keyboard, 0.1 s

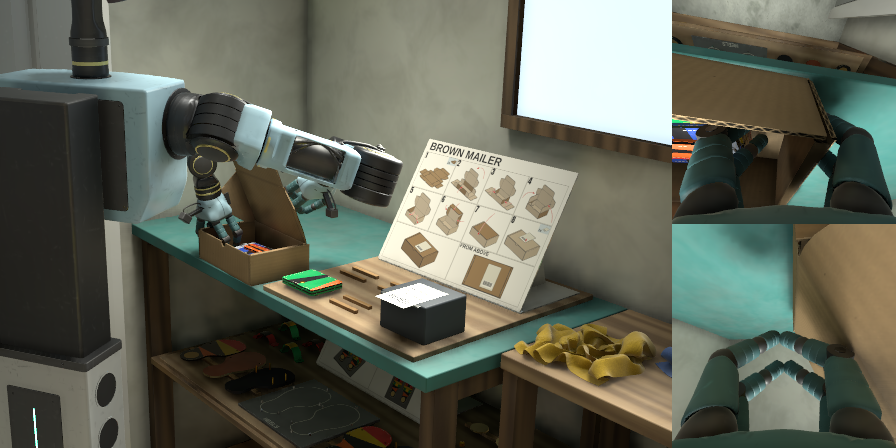R -71 562 2065, -41 64 65, -85 -1 -53, 0, tips 19 -11 128, 19 3 125, -19 7 126, -19 -7 126. L -255 689 2131, 18 97 15, -71 2 70, 34, tips 19 27 131, 19 -23 131, -19 -26 131, -19 27 131. Base. Camera 1561, 0 28 96, 100 -2 0

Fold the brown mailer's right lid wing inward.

R> w2 z14 thumb 0 2 -1 index 0 -5 -1 middle 0 -3 -1 ring 0 3 -1 L> z21 index 0 -1 0
